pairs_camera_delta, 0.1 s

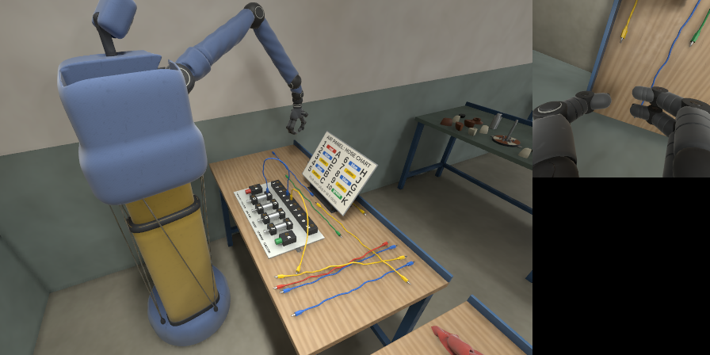R 213 -313 1845, 4 84 54, -74 39 -55, 29, tips 0 -27 158, 15 25 160, -15 25 160. Base. Camera 1847, -2 -82 -57

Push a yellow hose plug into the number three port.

position x=+18 y=+33 z=-2 rotation rx=-0.7 ry=-18.9 rz=-12.2 grip=+1 thumb thumb_x=+0 thumb_y=-1 thumb_z=+0 index index_x=+0 index_y=+0 index_z=+0 middle middle_x=+0 middle_y=+0 middle_z=+0 | base forward=+0 left=+0 turn_left=+0.0
